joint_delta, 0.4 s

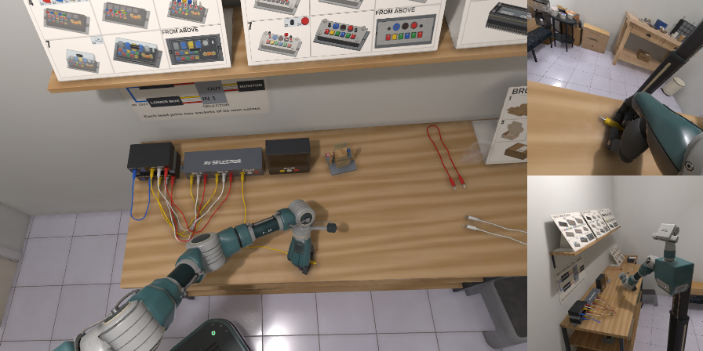R joints 28 31 110 58 -73 -98 137, 10 -613 -4, -20 -12 -97, -56 83 2, 2, tips 18 34 106, 18 57 108, 6 44 74, -10 41 66, -22 39 59. Torso joints 853. Base. Camera -161 -434 1276, 38 -18 -91, -61 -79 -10

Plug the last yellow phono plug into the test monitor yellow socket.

R504499496512498494492498t502517490i503484489m500500497r500500497l501500497 B500500500
